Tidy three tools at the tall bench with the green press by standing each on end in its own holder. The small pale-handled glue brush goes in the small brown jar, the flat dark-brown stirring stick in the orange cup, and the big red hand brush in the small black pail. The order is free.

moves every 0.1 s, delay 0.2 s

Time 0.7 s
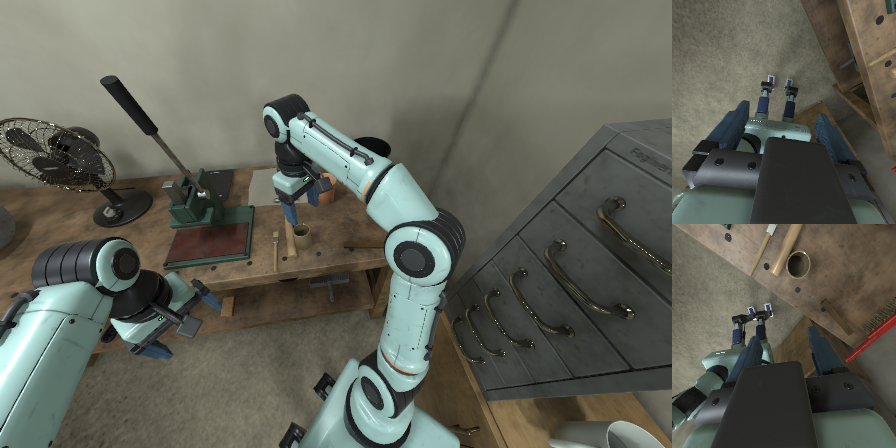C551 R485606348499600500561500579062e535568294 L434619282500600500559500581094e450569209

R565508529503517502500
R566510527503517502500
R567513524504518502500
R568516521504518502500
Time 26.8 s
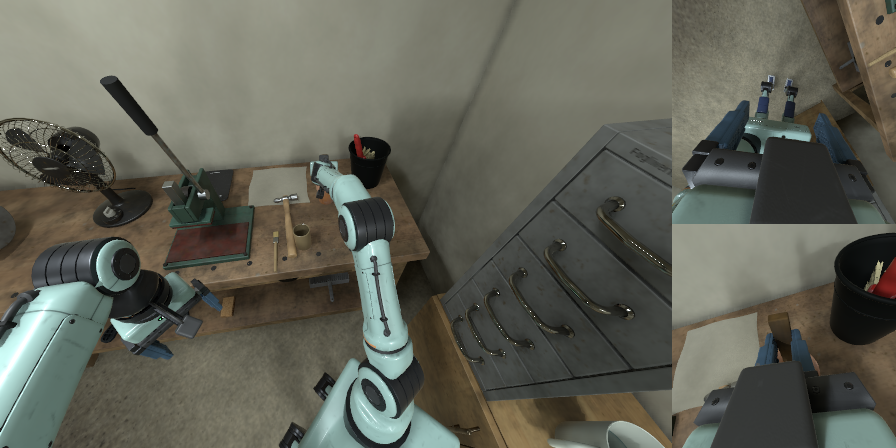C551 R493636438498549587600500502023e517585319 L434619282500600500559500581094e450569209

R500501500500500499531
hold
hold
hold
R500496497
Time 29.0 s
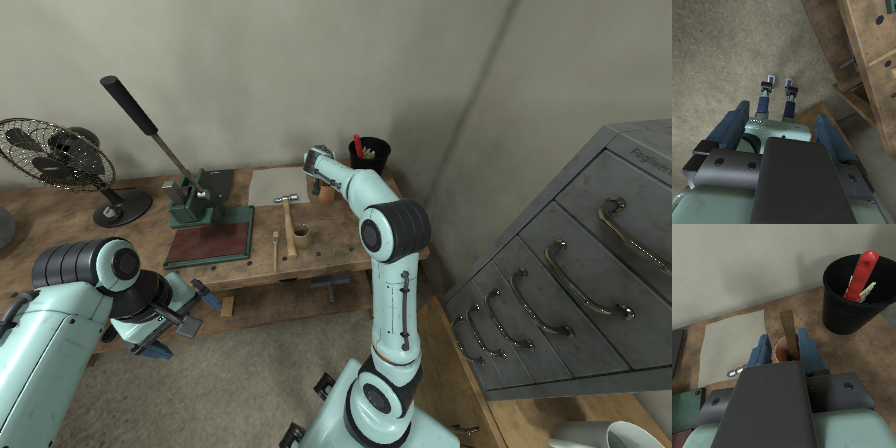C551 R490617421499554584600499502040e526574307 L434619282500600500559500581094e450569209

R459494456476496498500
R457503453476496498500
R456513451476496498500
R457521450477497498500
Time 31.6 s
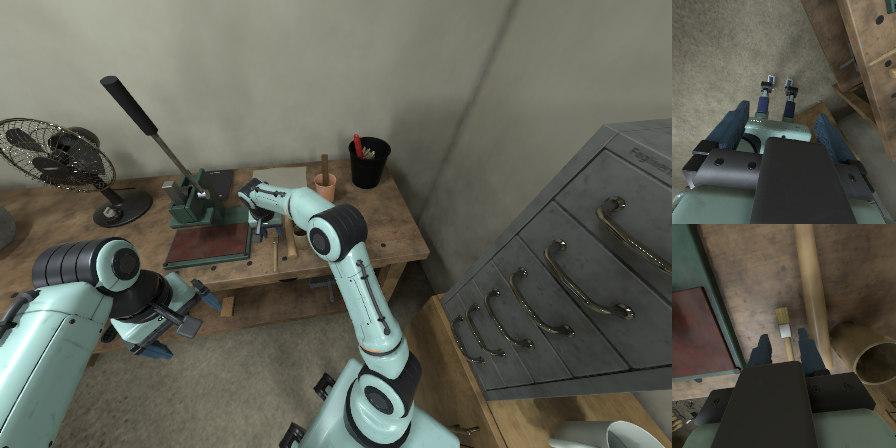C551 R447664373497598517599500515040e503586315 L434619282500600500559500581094e450569209

R500512501
hold
hold
hold
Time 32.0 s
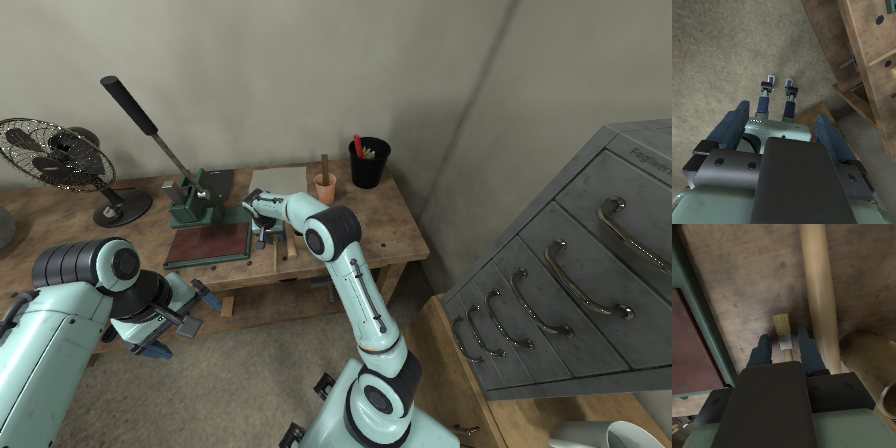C551 R447673373498598517599499515040e501589317 L434619282500600500559500581094e450569209

R500500500500500500460
hold
hold
hold
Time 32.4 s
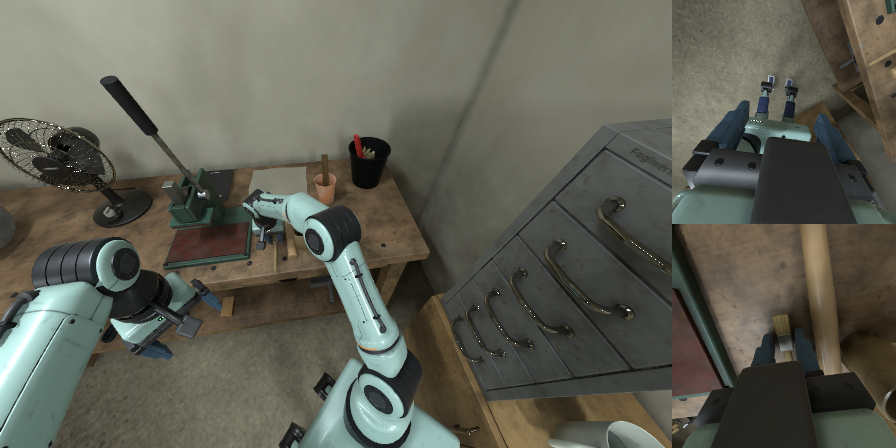C551 R447673374498598517599500515020e501589317 L434619282500600500559500581094e450569209

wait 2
R500489500
R501476500
R501457500503501500500
R503444501506502500500
R505437502513503500500
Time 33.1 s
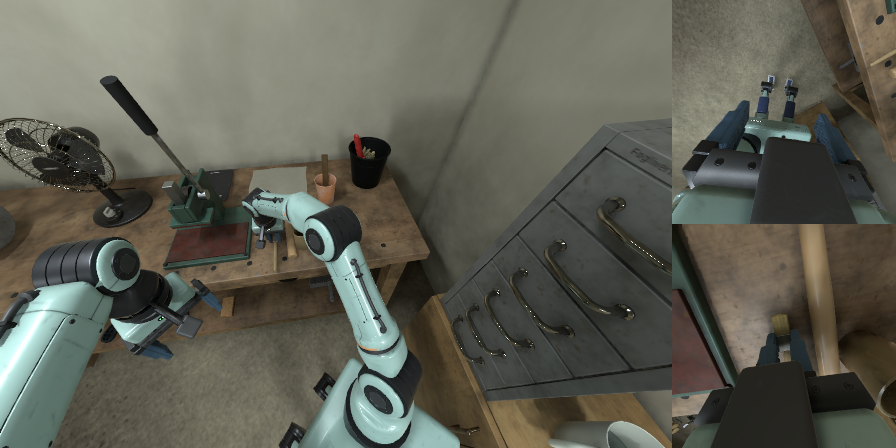C551 R447669374498598517599500515020e502587316 L434619282500600500559500581094e450569209

R507436503518504500500
R509441504522504500500
R510445504523505499500
R511450504523505499500
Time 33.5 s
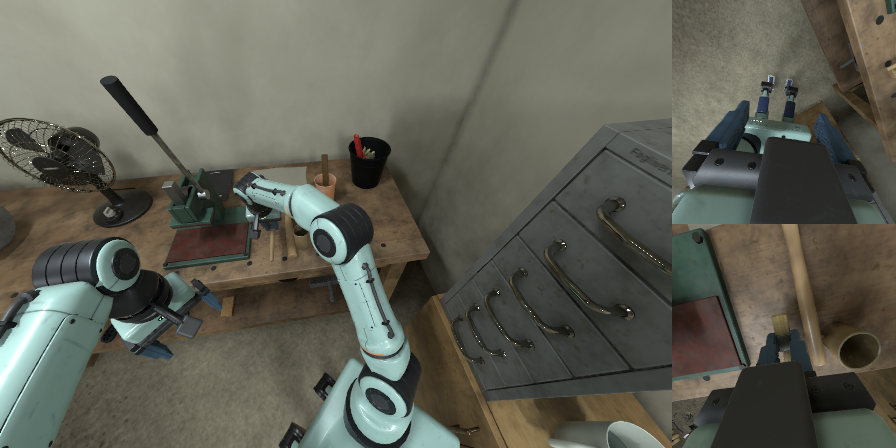C551 R449649374498595531599498512020e508579308 L434619282500600500559500581094e450569209

R512452504524505499500
R513456504524505500500
R514458503524505500500
R515462503524505500500
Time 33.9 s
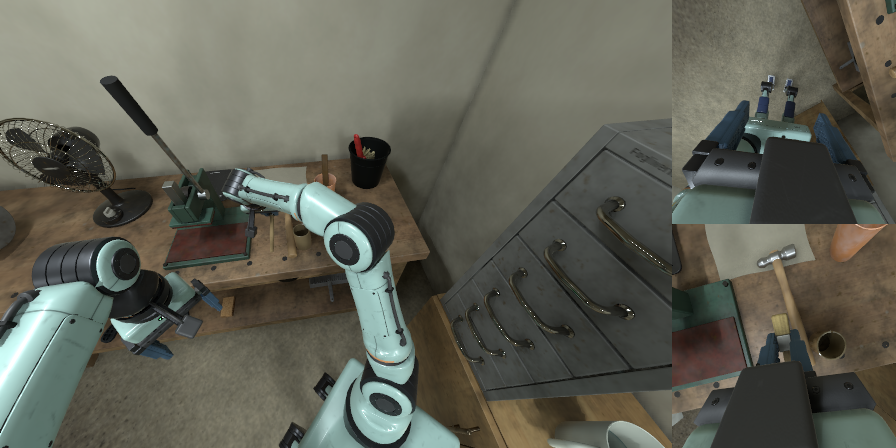C551 R452632376502583555600494505020e515573302 L434619282500600500559500581094e450569209

R516464502524505499500
R516468502524505499500
R517471502524505499500
R517474502524505500500
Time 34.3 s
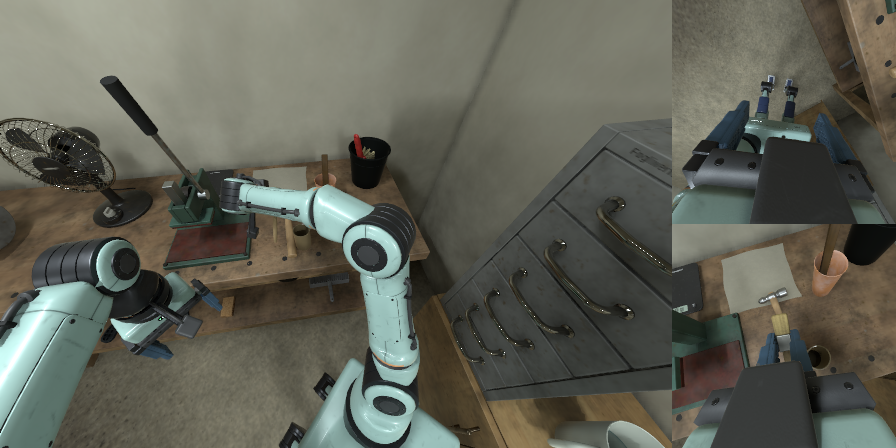C551 R457621376505568573600494499020e520571299 L434619282500600500559500581094e450569209

R517477501524504500500
R517480500524505500500
R516484499523505499500
R516487499523505499500
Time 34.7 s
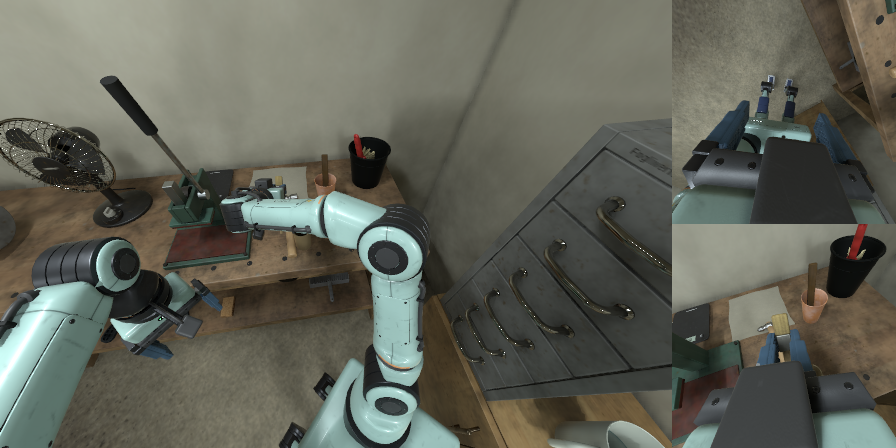C551 R462612377510546588600495492020e525569298 L434619282500600500559500581094e450569209

R516491500524505499500
R517495499524505499500
R517501499523505500500
R517509497518503500500
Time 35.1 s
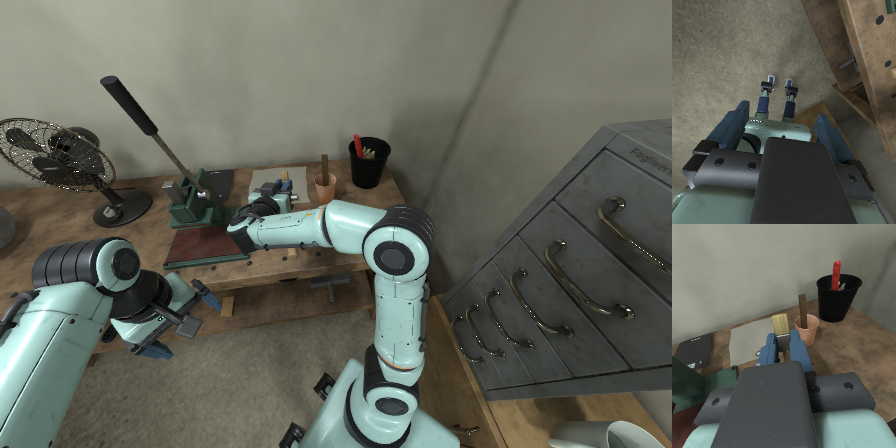C551 R468607377515521597599497486020e526569298 L434619282500600500559500581094e450569209

R516516497512502500500
R512515498
hold
hold
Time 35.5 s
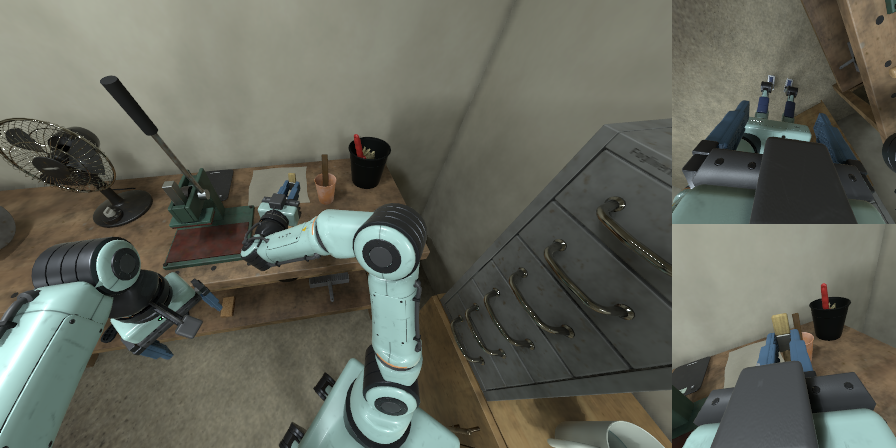C551 R474610376519498598598500481020e522570299 L434619282500600500559500581094e450569209

hold
hold
R500511501
R500522501
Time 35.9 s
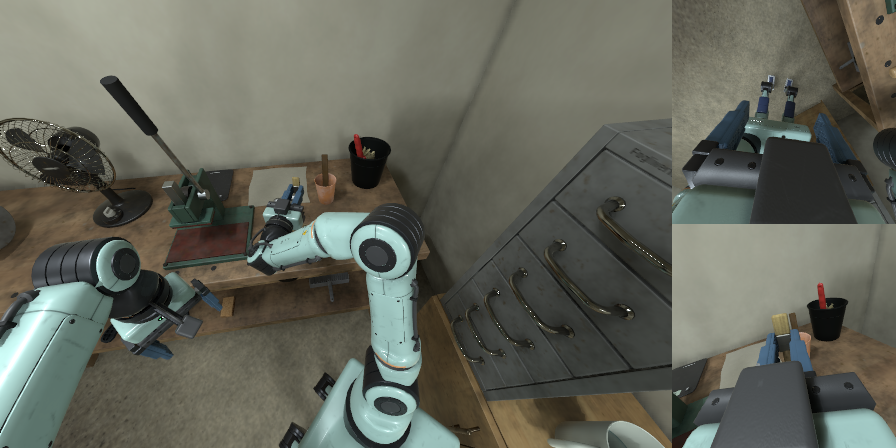C551 R475612376519498598598500481020e522570299 L434619282500600500559500581094e450569209

R500537501500500499500
R500545500
R500549500
R500548500
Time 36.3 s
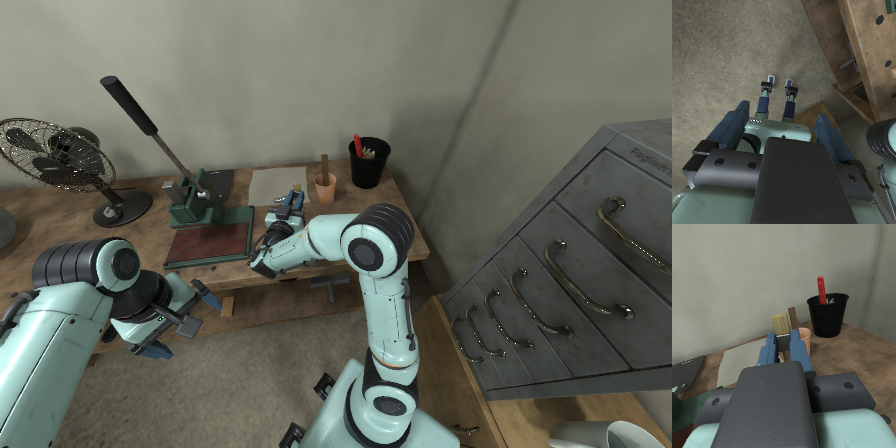C551 R475621376519497598598500481020e516572301 L434619282500600500559500581094e450569209

R500541500
R500534500
R500523500
R500515500
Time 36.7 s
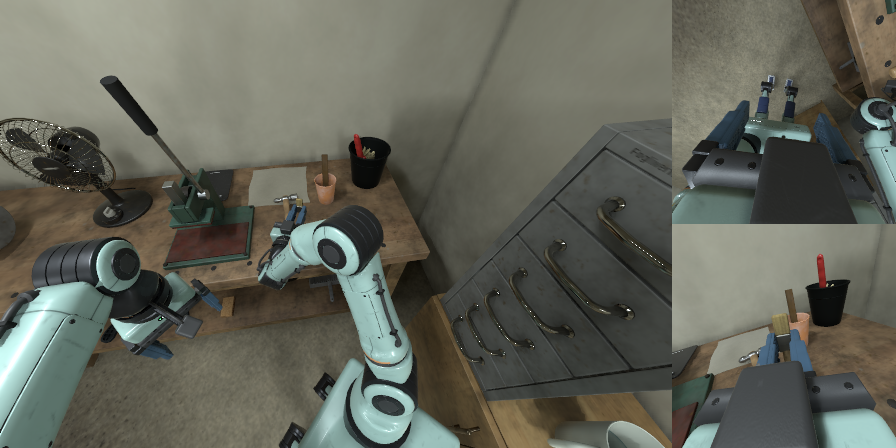C551 R475635376519497598598500481020e506577304 L434619282500600500559500581094e450569209

R501508500
hold
hold
R500500500
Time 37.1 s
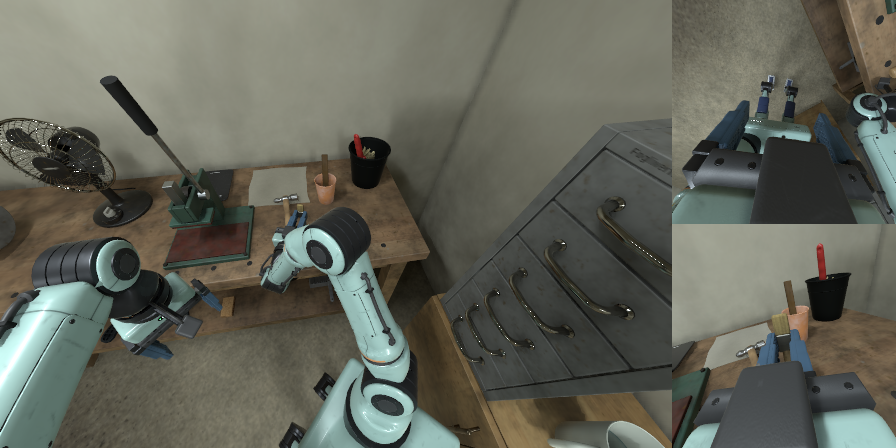C551 R475639376519497598598500481020e503578305 L434619282500600500559500581094e450569209

hold
hold
R500500500500500500520
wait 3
R499499495
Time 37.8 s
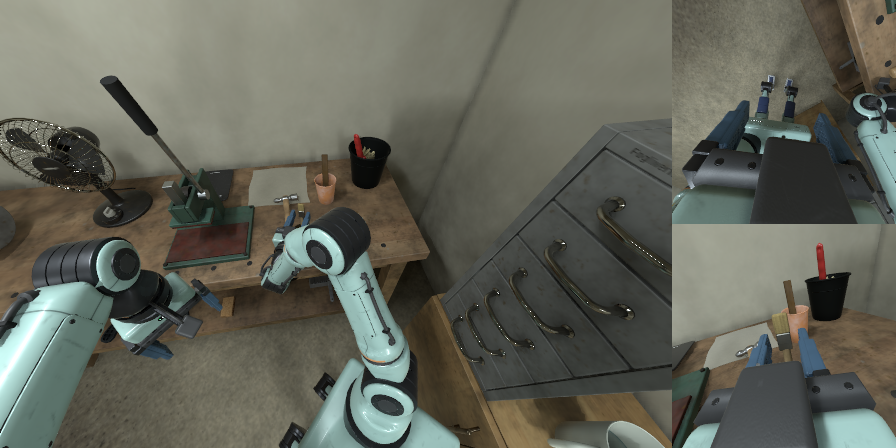C551 R475639376519497598598500481040e503578305 L434619282500600500559500581094e450569209

R497496487
R495492475
R493488465
R492486460
R492487461
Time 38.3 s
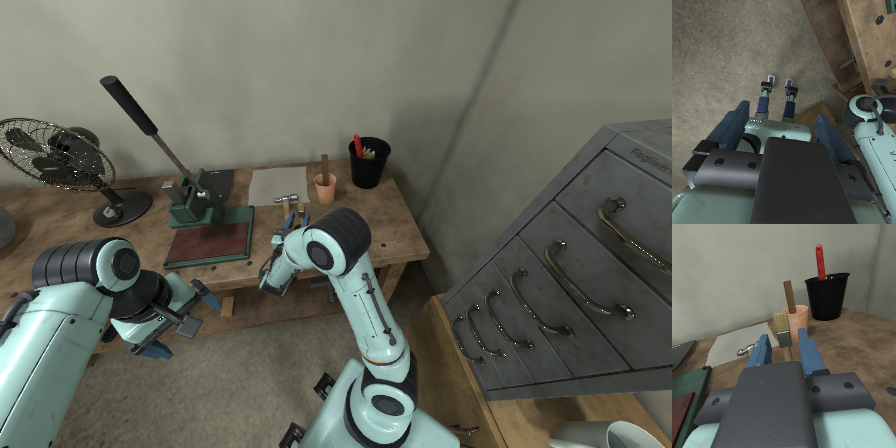C551 R474638371519498598598500481040e504577303 L434619282500600500559500581094e450569209

R494489470
R497494482
hold
hold
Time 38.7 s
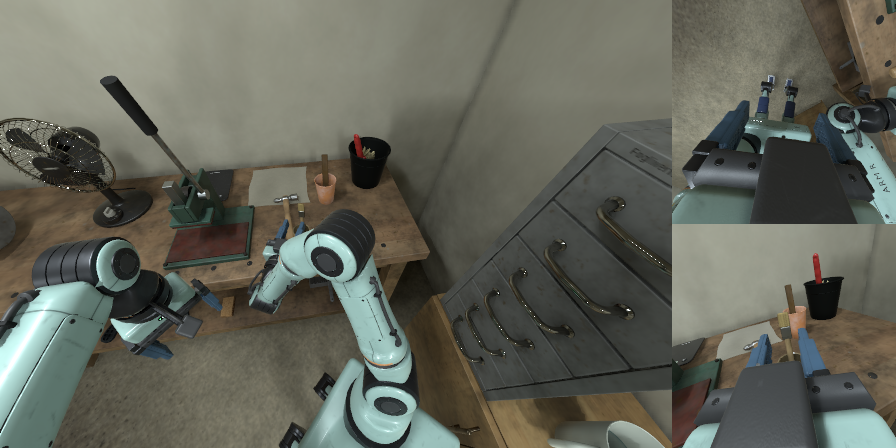C551 R471634359519498598598500481040e505575300 L434619282500600500559500581094e450569210

hold
hold
hold
hold
